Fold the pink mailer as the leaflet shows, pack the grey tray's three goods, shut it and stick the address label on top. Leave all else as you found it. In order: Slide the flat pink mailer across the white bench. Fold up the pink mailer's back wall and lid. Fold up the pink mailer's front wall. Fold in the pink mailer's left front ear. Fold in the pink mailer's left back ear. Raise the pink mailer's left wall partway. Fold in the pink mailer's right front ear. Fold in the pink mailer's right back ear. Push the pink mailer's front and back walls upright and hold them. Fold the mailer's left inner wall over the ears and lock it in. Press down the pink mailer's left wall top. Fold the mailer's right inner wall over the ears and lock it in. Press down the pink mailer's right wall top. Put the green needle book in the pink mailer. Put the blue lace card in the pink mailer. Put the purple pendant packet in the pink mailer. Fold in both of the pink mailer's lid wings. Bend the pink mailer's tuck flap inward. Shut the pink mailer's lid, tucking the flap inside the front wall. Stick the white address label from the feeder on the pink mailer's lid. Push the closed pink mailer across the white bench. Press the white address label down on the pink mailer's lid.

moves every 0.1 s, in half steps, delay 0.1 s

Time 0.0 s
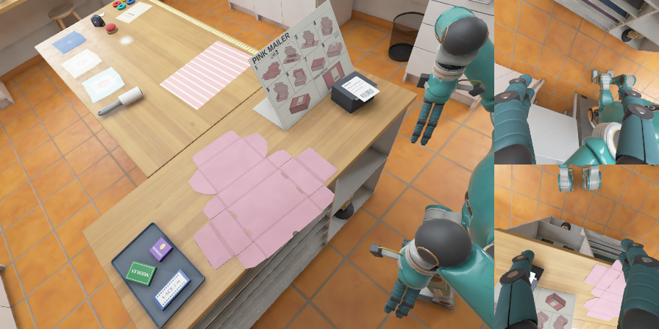C556 R590660375500600499459499409126t500425646i512574647m488574647e621638433 L555678282500600500542500591126t500575645i512426647m488426647e599647228

hold
R500496500 L500496500
R502488500e504488498 L502488500e489500495
R502478498e506476497 L502478500e481496492
R502468498e508466497 L500470500e483486492
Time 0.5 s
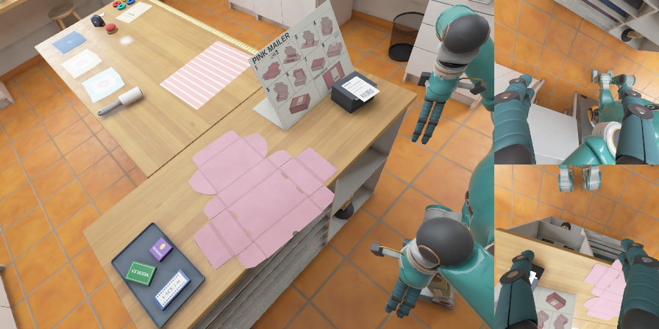C556 R591658375500600499459499409126t500425646i512574647m488574647e622637433 L555676282500600501542500591126t500575645i512426647m488426647e598647227

R500460500e508462495 L500462500e486476495
R500452500e509456493 L500452500e490468499
R500450500500500502500e509456491 L500450500e494462501
R502456500e508458495 L500454500500500502500e498462500
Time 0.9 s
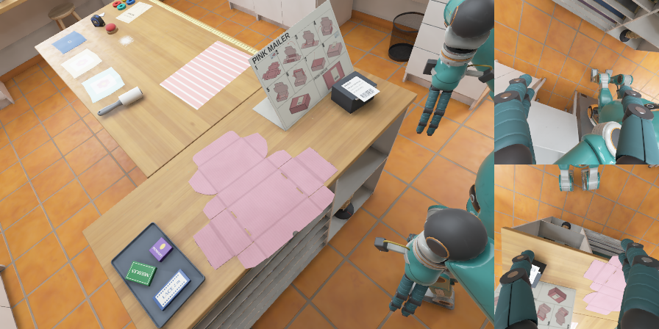C556 R591648375500600499459499409126t500425646i512574647m488574647e623629431 L555667281500600500542500591126t500575645i512426647m488426647e595642226

R502456500e508458495 L500456500e500462500
R500460500e508458495 L500460500e500462500
R500460500e508458495 L500460500e502460500
R500460500e508458495 L500460500e502460500
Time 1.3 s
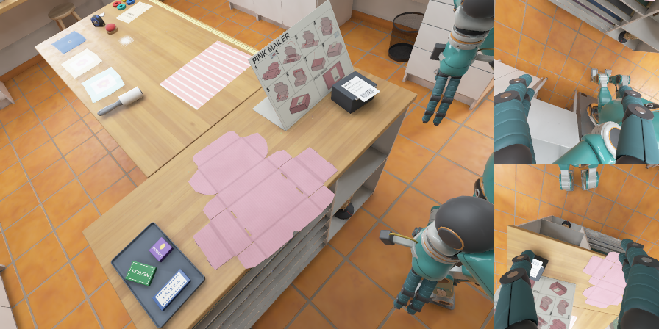C556 R591639375499600499459499409126t500425646i512574647m488574647e625620430 L555658281499600501542500591126t500575645i512426647m488426647e595633227

R500458500e508458495 L502458500e504458500
R500460500e506458495 L502458500e506456499
R500458500e508458495 L500456500e506454501
R500458500e508458495 L500460500e506456501
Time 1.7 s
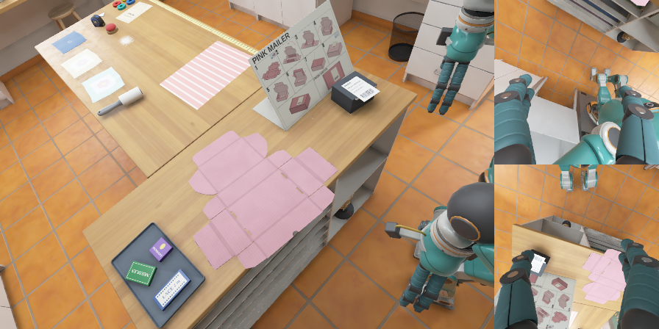C556 R591630375499600499459499409126t500425646i512574647m488574647e627611429 L556649281499600501542500591126t500575645i512426647m488426647e596624227

R502456500e507458493 L500458500e508454501
R502458500e506458495 L500458500e510454499
R502458500502500502500e506458495 L500458500e510452499
R500458500e508456495 L500458500e512450499
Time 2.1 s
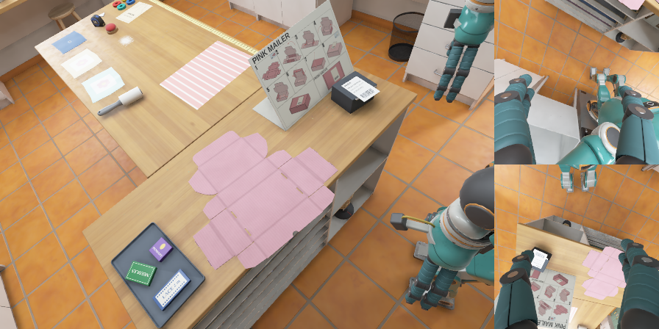C556 R591621375499600499459499409126t500425646i512574647m488574647e628602428 L556639281499600501542500591126t500575645i512426647m488426647e597614227

R500456500e508456495 L502456498500500502500e514446501
R502456500e508456495 L502456500e518442500
R502456500e510456495 L500456500e518438502
R500458500e510458495 L500458500e518436504
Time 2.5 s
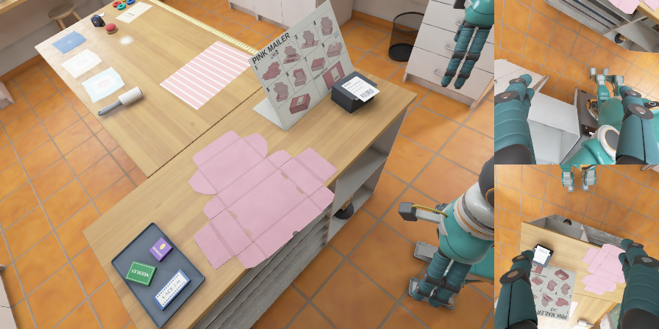C556 R592611374498600500459499409126t500425646i512574647m488574647e630592427 L556630281498600501542500591126t500575645i512426647m488426647e600602228

R498462500e512458495 L498462500e520436504
R496470502e514460495 L498470500e523434506
R496482502500500498500e512470497 L496480500500500498500e519444508
R494494503498500498500e506486497 L496492502e507468507
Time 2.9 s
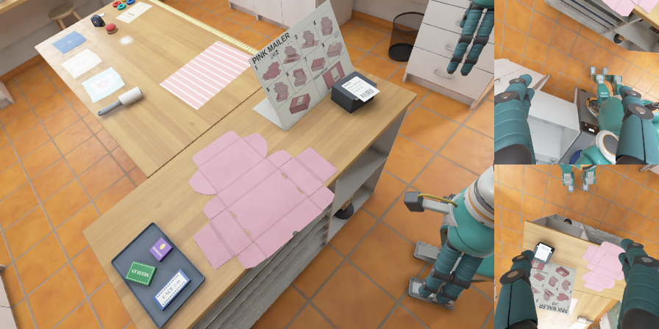C556 R591603375498600500459499409126t500425646i512574647m488574647e633583426 L556622281498600501542500591126t500575645i512426647m488426647e605588229

R492504503498500498500 L494502503500500498500
L496502500
hold
hold
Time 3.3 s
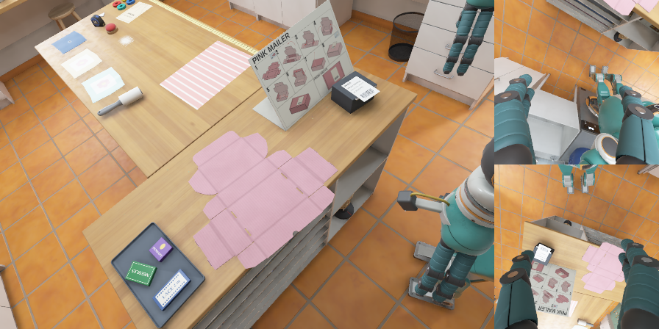C556 R590604375500600499459499409126t500425646i512574647m488574647e633582426 L554623282500600500542500591126t500575645i512426647m488426647e605584230

hold
hold
B501502499
B502505498
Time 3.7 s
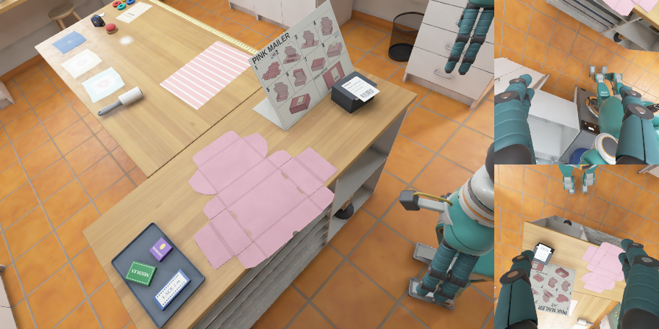C556 R590604375500600499459499409126t500425646i512574647m488574647e633582426 L555622282500600500542500591126t500575645i512426647m488426647e605584230

B503508496
B504511495
B506514493
B507516492
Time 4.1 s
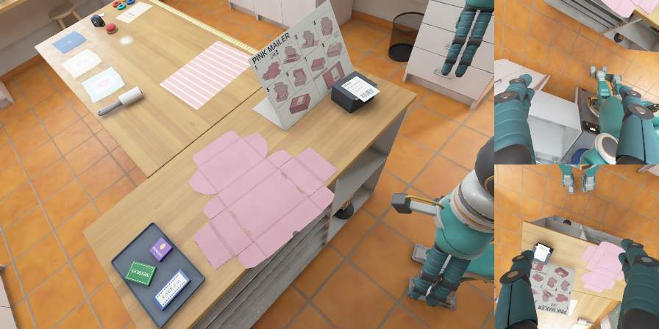C556 R588604373499600499458499409126t500425646i512574647m488574647e632581424 L551622280500600500543500590126t500575645i512426647m488426647e602584229

B508519491
B508521490
B509524489
B511526488
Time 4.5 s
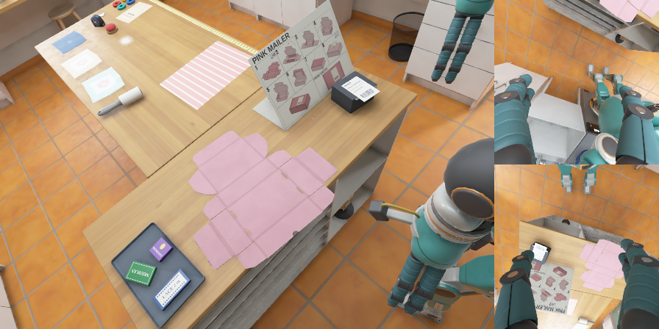C556 R582604369499600499455499410126t500425646i512574647m488574647e628581419 L543622278500600500545500589126t500575645i512426647m488426647e593584225

B512528486
B513530485
B513532484
B514534484
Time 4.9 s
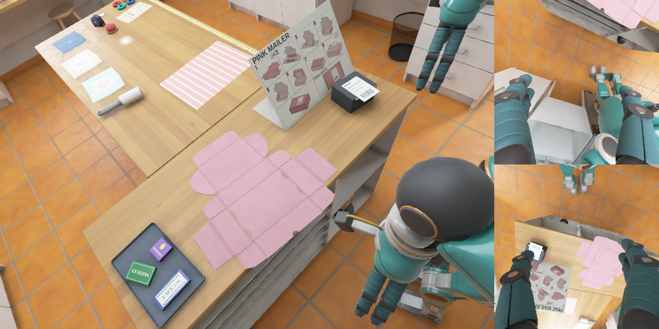C556 R574604364499600499452499412126t500425646i512574647m488574647e622581412 L531622274500600500549500587126t500575645i512426647m488426647e579584219

B514535483
B515536483
B516538482
L500500500 B516539481
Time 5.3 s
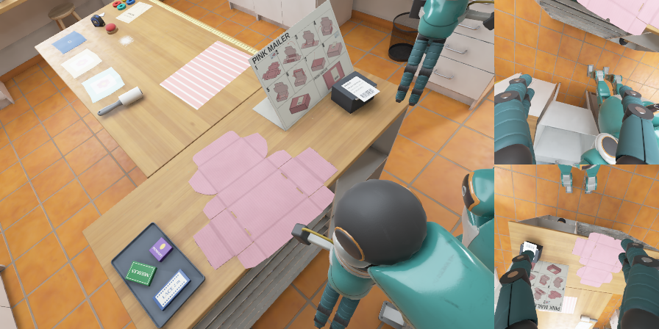C556 R564604358499600499447499415126t500425646i512574647m488574647e614581403 L517622270500600500554500584126t500575645i512426647m488426647e562584213

B516539481
B517539481
B517540481
B517540481
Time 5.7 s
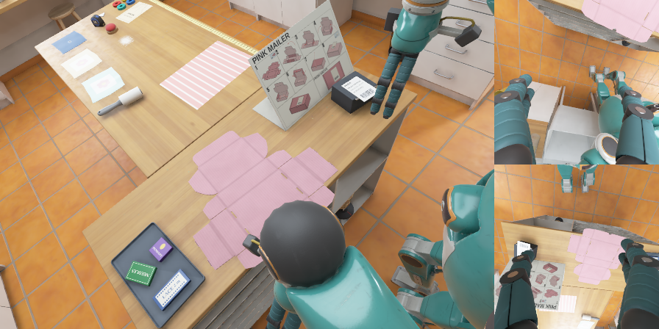C556 R552604351499600499443499418126t500425646i512574647m488574647e605581394 L500622266500600500558500581126t500575645i512426647m488426647e542584207

B517540481
B516540481
B516539481
B516538481
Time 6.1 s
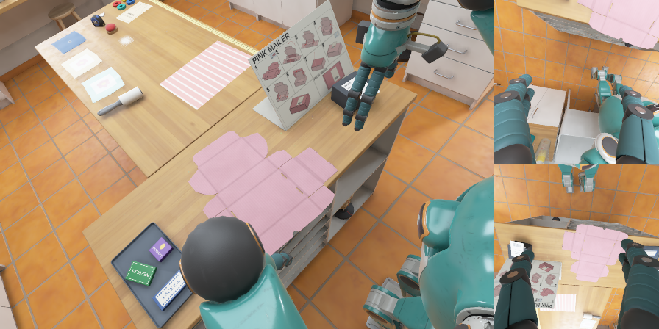C556 R540604345499600499438499422126t500425646i512574647m488574647e595581385 L483622264500600500563500578126t500575645i512426647m488426647e521584202

B516537482
B515536482
B514535483
B514534484
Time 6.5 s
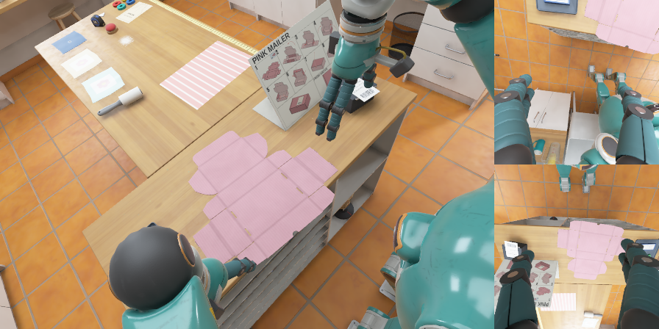C556 R528604341499600499434499425126t500425646i512574647m488574647e585581377 L467622262500600500567500574126t500575645i512426647m488426647e502584199

B513532485
B512530486
B511528487
B511526488
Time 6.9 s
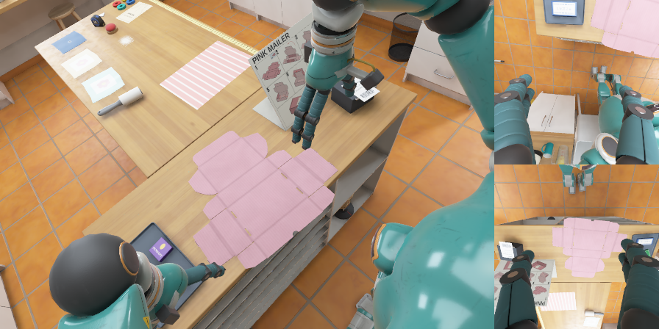C556 R518604337499600499431499428126t500425646i512574647m488574647e577581371 L453622261500600500570500571126t500575645i512426647m488426647e485584196

B510523488
B509521489
B507518491
B506516493
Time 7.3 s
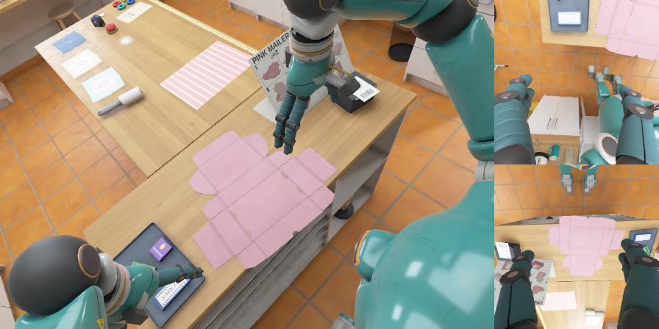C556 R511604335499600499428499430126t500425646i512574647m488574647e570581367 L443622262500600500573500569126t500575645i512426647m488426647e472584195

B505513494
B504510495
B503507496
B502504498
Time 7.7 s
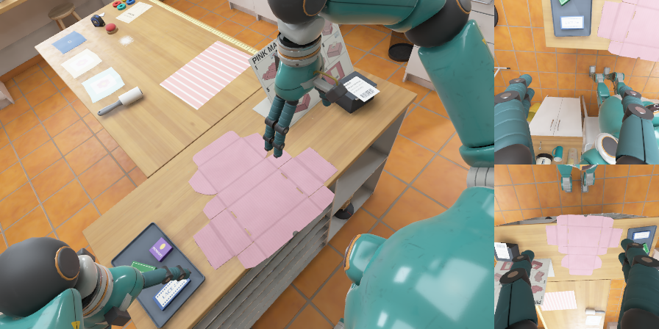C556 R507604334499600499427499432126t500425646i512574647m488574647e566581364 L438622262500600501574500568126t500575645i512426647m488426647e465584195

hold
hold
hold
hold
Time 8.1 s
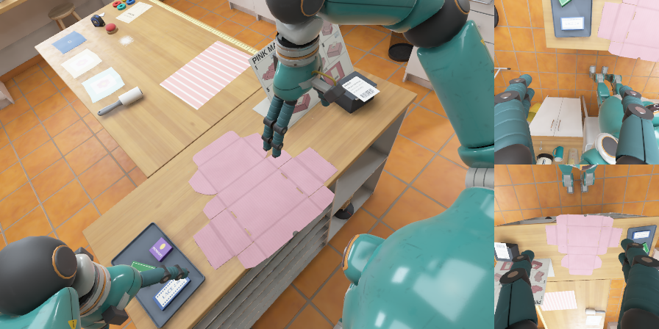C556 R506604334499600499427499432126t500425646i512574647m488574647e566581364 L438622262500600500574500567126t500575645i512426647m488426647e464584195

L502502502502500498500
L507506507505500493500
L511508513509500491500e497506494
L516510519513500489500e499506492
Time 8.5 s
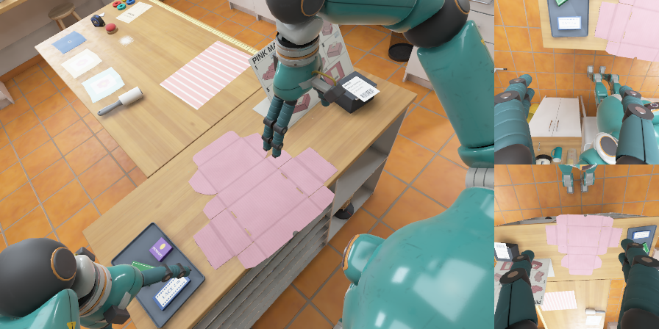C556 R506604334499600499427499432126t500425646i512574647m488574647e566581364 L439623263503600503574496567126t500575645i512426647m488426647e463584194

L520512524519500484500e497508490
L525512528522500480500e493512487
L527512534526498475500e491516487
L532508539529496471500e491520487
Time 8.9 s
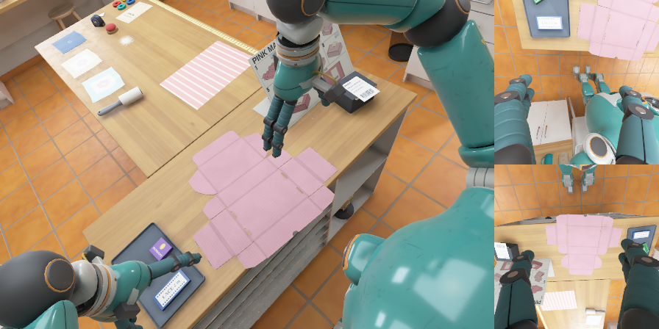C556 R506603334499600499427499432126t500425646i512574647m488574647e566581364 L444625269516597517572477565126t500575645i512426647m488426647e463586192

L536504545531494467500e489524485
L539496549535492465500e486524483
L539488553536490460500e486526483
L537480555538488454500e483530486
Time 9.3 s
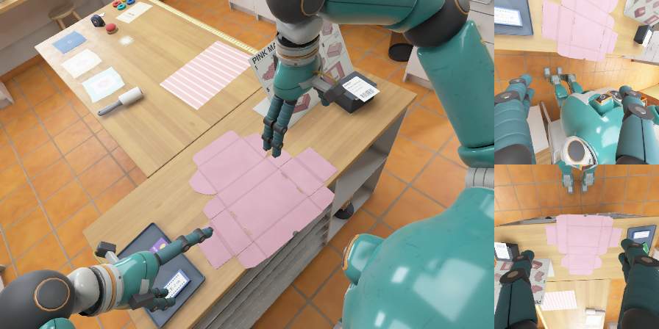C556 R506603334499600499427499432126t500425646i512574647m488574647e566581364 L452625279537584540559446559126t500575645i512426647m488426647e460590189

L531472557540484450500e481534486
L526460558539480446500e482536484
L515456557537476442500e479538488
L501452556534472437500e477540490
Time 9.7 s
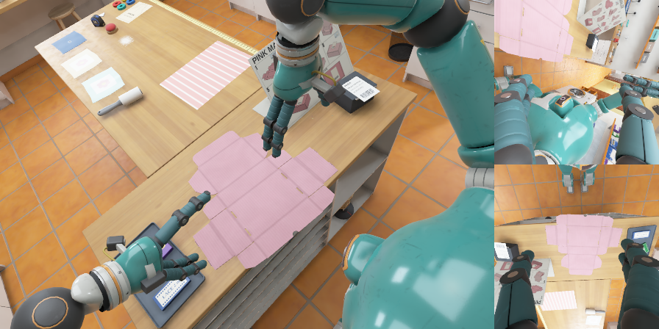C556 R506604334499600499427499432126t500425646i512574647m488574647e566581364 L459617292557551565525414545126t500575645i512426647m488426647e457597187

L487450555530468433500
L473458555524466429500
L459466552517464426500
L445482551511464423500
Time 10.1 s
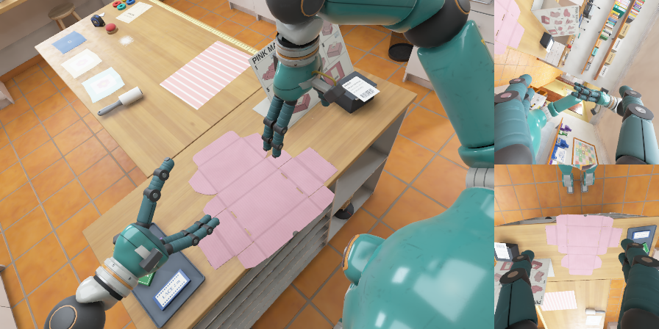C556 R506604334499600499427499432126t500425646i512574647m488574647e566581364 L456606304553507584470408527126t500575645i512426647m488426647e452605185

L436502550502462419500
L432528551494464416500e473542513
L433554553484464415500e473540517
L443578556472466416500e472538523
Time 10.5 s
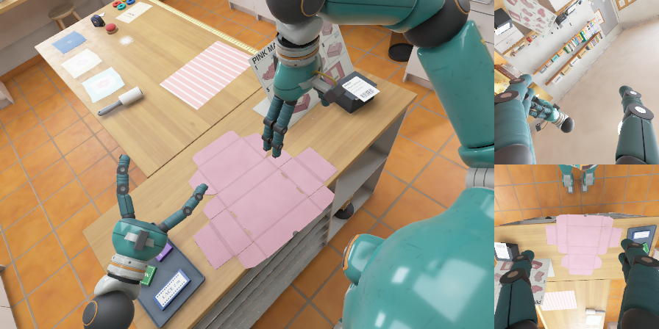C556 R506604334499600499427499432126t500425646i512574647m488574647e566581364 L441608315526484595418444512126t500575645i512426647m488426647e447614186

L457600552462470417500e474530525
L476606546457476426500e475526530
L493606537454480434500e479524534
L507598528450482442500
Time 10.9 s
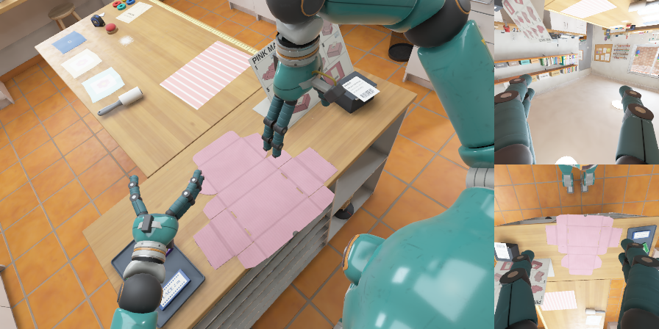C556 R506604334499600499427499432126t500425646i512574647m488574647e566581364 L433629326502505600400501502126t500575645i512426647m488426647e441622192

L518588520449486451500
L525576512450488458500e481504538
L528564501451488466500e486494540
L531552493449490471500e486492542
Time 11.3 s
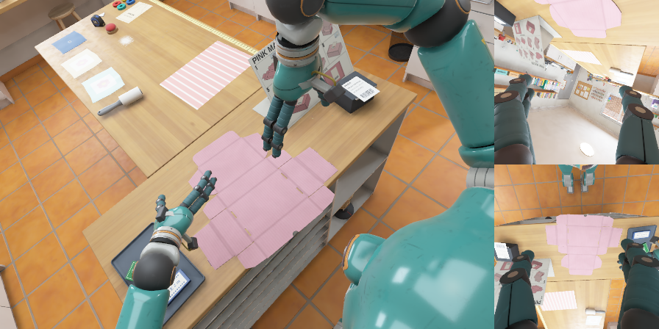C556 R506604334499600499427499432126t500425646i512574647m488574647e566581364 L437648330500541591407533485126t500575645i512426647m488426647e436624200

L535540487452492476500e488488541
L536542479450492479500e488490541
L534524473452492484500e492484539
L535522465453494488500e494482539
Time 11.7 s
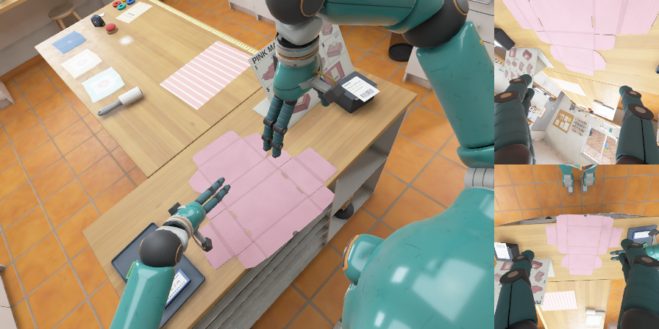C556 R506604334499600499427499432126t500425646i512574647m488574647e565582364 L445658326504570571415539466126t500575645i512426647m488426647e434622209

L534520461455494490500e495482535
L532510459457494494500e497480534
L528506457459496496500e499478534
L524500456462496498500e501476528
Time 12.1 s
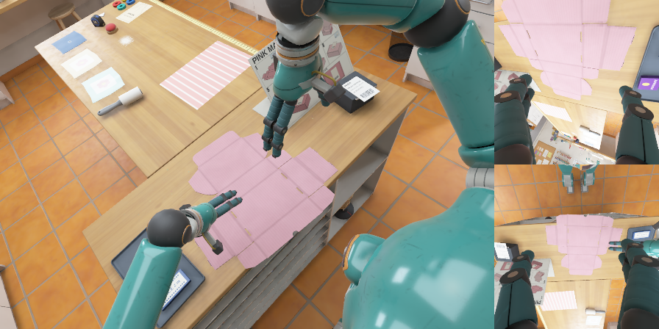C556 R506604334499600499427499432126t500425646i512574647m488574647e566581364 L452662317506589545419530451126t500575645i512426647m488426647e433618216

L522496456464496499500e501480528
L518490458466498501500e503478528
L515488462470498503500
L511492465472498505500
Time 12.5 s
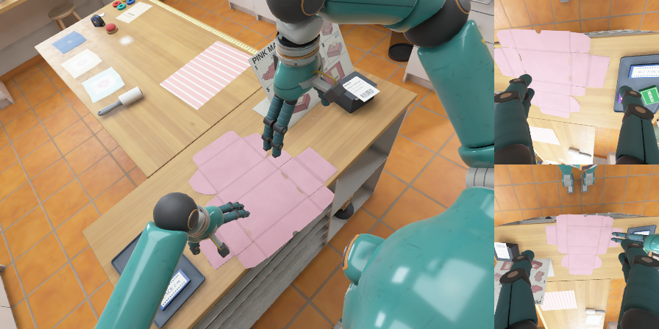C556 R506603334499600499427499432126t500425646i512574647m488574647e566581364 L456661307505598521420516443126t500575645i512426647m488426647e433613222

L509490469476498504500
L508486473480498504500
L506488477484498503500
L504492484488500503500
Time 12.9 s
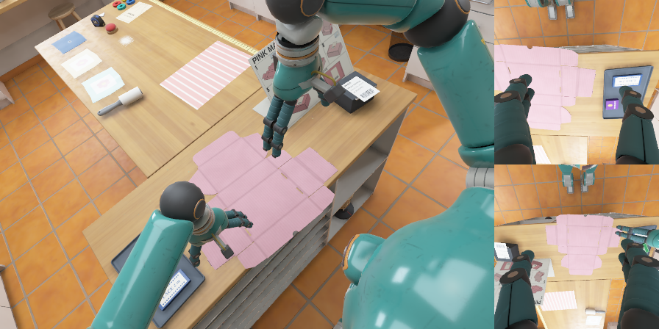C556 R506604334499600499427499432126t500425646i512574647m488574647e566581364 L458659300501600505420504440126t500575645i512426647m488426647e433611226

L503496488492500501500
L501498494494500501500
L500498498
hold
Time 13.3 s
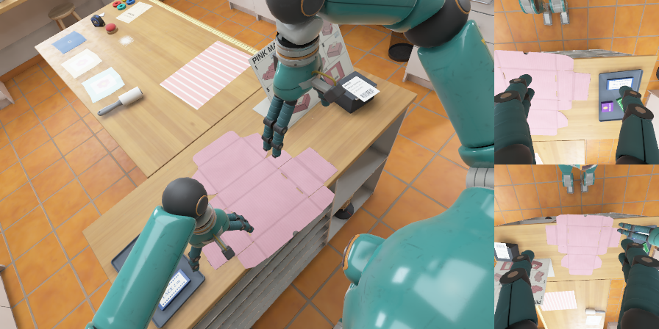C556 R506604334499600499427499432126t500425646i512574647m488574647e566581364 L458658297500600500420500440126t500575645i512426647m488426647e434610227

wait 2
Rt500498499i500503499m500503499
Rt500490494i500510495m500510495
Rt500481487i500520488m500520488
Rt500477483i500524484m500524484
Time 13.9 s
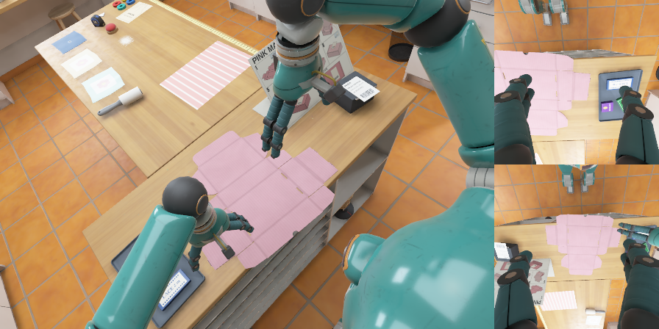C556 R506604334499600499427499432126t500420643i512579645m488579645e566581364 L458658297500600500420500440126t500575645i512426647m488426647e434610227

Rt500481485i500520486m500520486
hold
hold
hold
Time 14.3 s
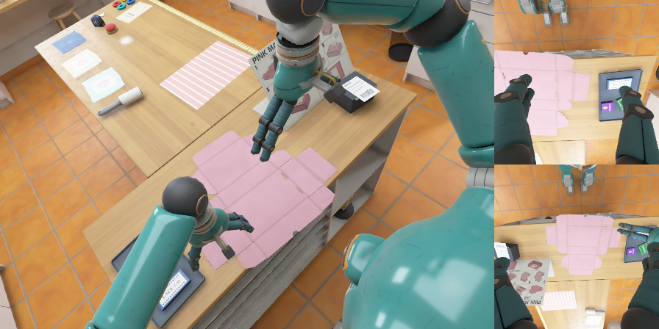C556 R506604334499600499427499432126t500399627i512601630m488601630e566581364 L458658297500600500420500440126t500575645i512426647m488426647e434610227

R498506504t500501500i500499500m500499500 L498504502502500500500
R494540521503500506500t500509508i500489506m500489506e526504516 L492518521506500501500e500504504
R490578539505502510500t500512510i500487508m500487508e547506528 L486534540510502503500e497508514
R489596551505502512500t500512510i500487509m500487509e546518536 L485540550512502503500
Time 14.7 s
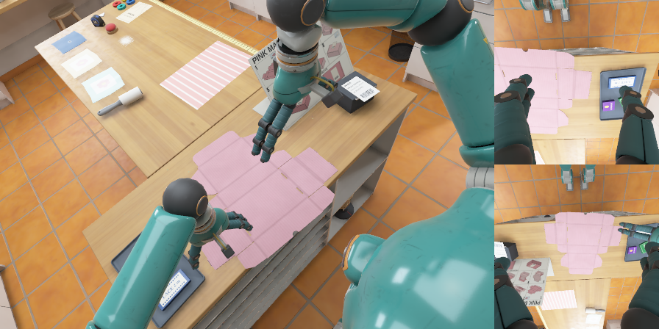C556 R505609337497600501427498432126t500402629i512595633m488595633e568582365 L457660300499600503420501440126t500575645i512426647m488426647e434610228

R489598551505500514500t500513510i500488509m500488509 L485542552514502503500
R487598549505500514500t500512508i500488508m500488508 L485544550516502502500
R487598549505502514500t500513508i500487508m500487508 L482542548516500504500
R487596549507502513500t500504502i500496502m500496502 L482542548514500505500
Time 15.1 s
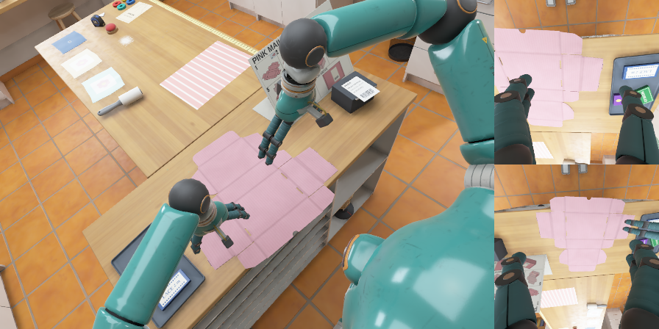C556 R502630348487599505426494433126t500417641i512581643m488581643e575588374 L454669312498599513419506441126t500575645i512426647m488426647e432614232

R487596549507500513500t500510504i500491503m500491503 L483542550514502503500
R486596547505500514500t500501501i500497501m500497501 L485542550514502503500
R487598549505502514500t500501501 L483542550514502505500
R489598549507502513500t500500501 L483542550514502505500
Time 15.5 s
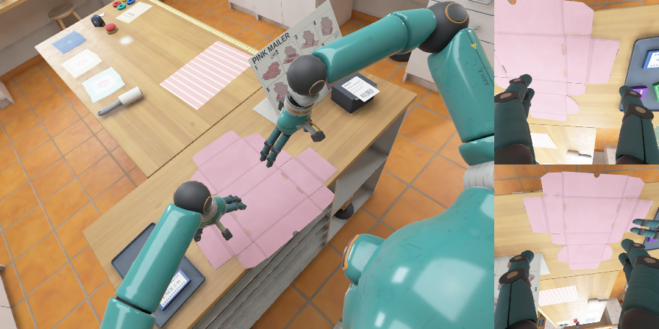C556 R499651359478597510426490433126t500424645i512574646m488574646e580599382 L450678323496597523419510443126t500575645i512426647m488426647e431620236

R489598549507502513500 L483544550514500503500
R486596547505500514500e516546519 L484544548516500502500e498524516
R486596547505500514500 L484542548516502502500
R486596547505502514500 L482542548514502505500
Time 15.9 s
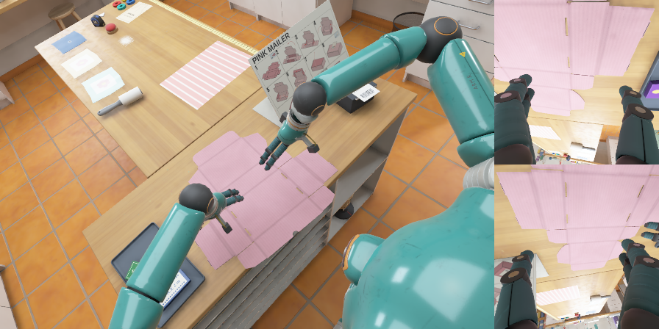C556 R495672370469594514427486433126t500425646i512574646m488574646e583610387 L446687334494594534418515444126t500575645i512426647m488426647e431626241

R487598549507502513500 L485544550514502505500
R487598549507502513500 L485544550514502503500
R488590545505502512500 L484538546514502503500
R492558527503500508500e502530504 L489524529
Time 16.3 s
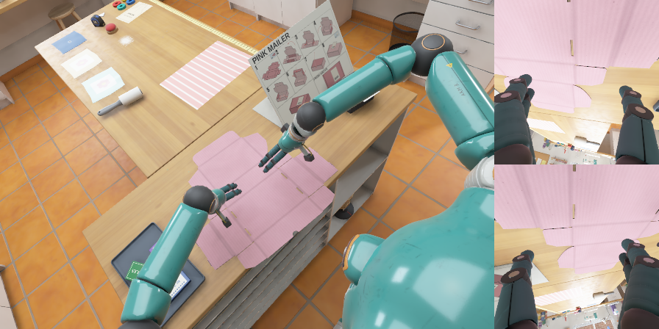C556 R492693380461590519427482434126t500425646i512574646m488574646e585622390 L443696345493590543417518447126t500575645i512426647m488426647e431632246

R497520510 L495508511504500502500
R500498500502500502500 L500498500
hold
R500500500
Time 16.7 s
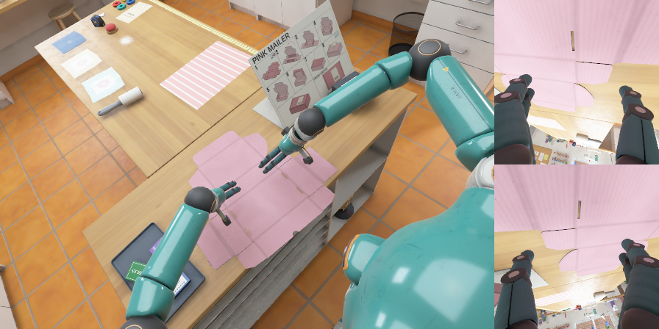C556 R492698383458589520428481434126t500425646i512574646m488574646e585626391 L442698347492589546417519448126t500575645i512426647m488426647e431635248

hold
hold
R500516500 L504514500
R498532500 L508530499
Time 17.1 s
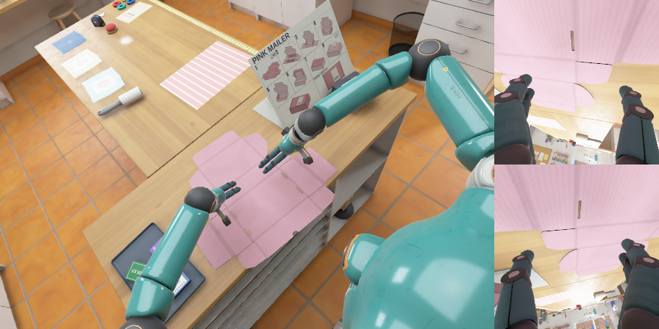C556 R491698383458589520428481434126t500425646i512574646m488574646e585626391 L442698347492588546417519448126t500575645i512426647m488426647e431635248

R498540500 L510538499
R498536500 L508532501
R500530500 L506524499
R502522500 L502520500
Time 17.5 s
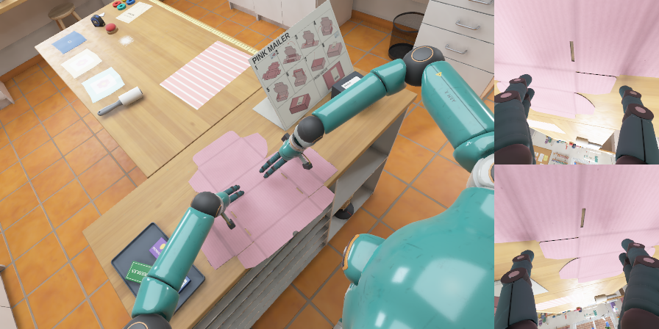C556 R491706383458589520428481434126t500425646i512574646m488574646e584630391 L444705347492589546417519448126t500575645i512426647m488426647e431638249

R500516500 L500516500
R500516500 L500514500
L500508500
hold
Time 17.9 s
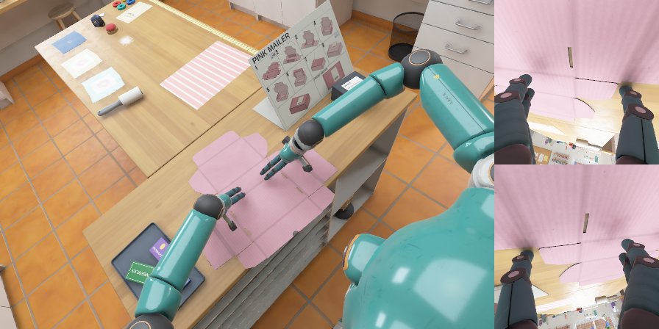C556 R491709383458588521428482434126t500424645i512574646m488574646e583633391 L444708347492588546417519448126t500575645i512426647m488426647e431640249

hold
R501504494t500501500 L506504497
R505502487 L515502493
R510500479496498502500 L526500481500498498500
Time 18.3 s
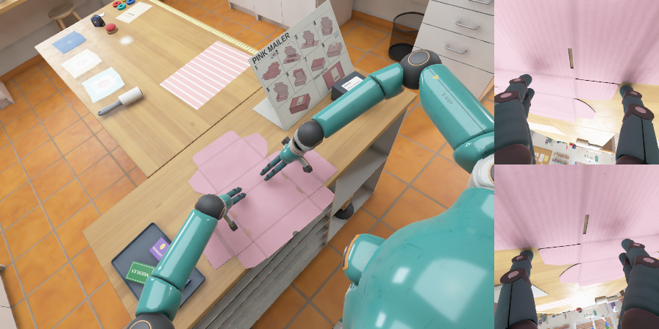C556 R491709382459589521428482433126t500423645i512574646m488574646e583633391 L445708347491589546416518448126t500576645i512426647m488426647e431640249

R516498474498496502500 L531500469502494498500t500498501e494492482
R519498468498494500500t500502501e512492503 L534498461502490498500
R519498466498492500500t500502501e512490501 L534498457500490498500t500498501
R519498468498490502500 L532500457500490498500
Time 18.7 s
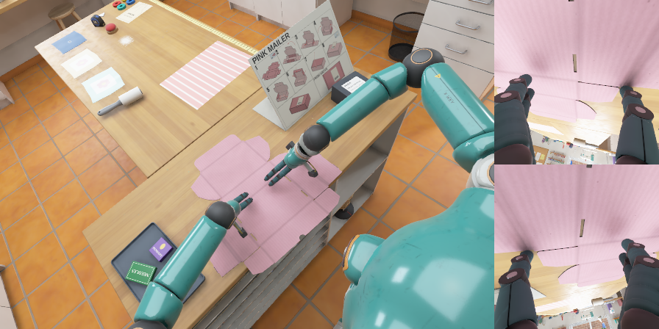C556 R495709377458589519430482431126t500424645i512574646m488574646e585632391 L451708340489588545419519444126t500576645i512426647m488426647e431639246

R519500472498492500500 L530500459500492498500
R518502476498494500500t500501500 L527502465500494500500
R514500481 L520502476500496500500
R509502489500498500500 L509500487
